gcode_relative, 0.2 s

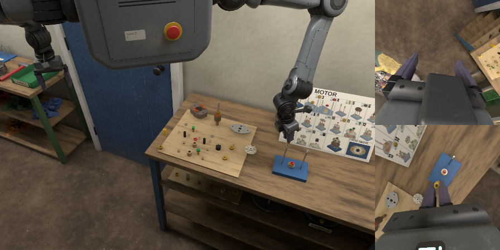R -35 -542 200, 4 -34 -94, -99 -11 0, 13. L 318 388 384, 0 0 -100, 0 -100 0, 94. Base. Camera -754 51 995, 74 -16 -66, -22 -98 -1

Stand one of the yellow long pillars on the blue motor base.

T1 G91 G1 X-0.5 Y0.2 Z-8.6 A0.0 B0.0 C0.0 S8.8
